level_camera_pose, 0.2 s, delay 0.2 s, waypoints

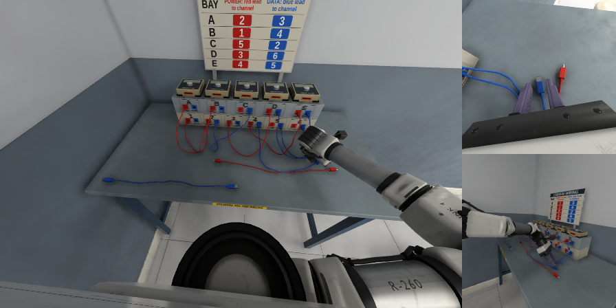R 377 503 403, 57 77 29, 45 0 -89, 28. Base. Head 5 50. Camera 543, 0 76 64, 100 0 0
R594626351557577529545500411028 B500500500 E500500

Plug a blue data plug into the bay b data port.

R594626351557577528545499411028 E498499
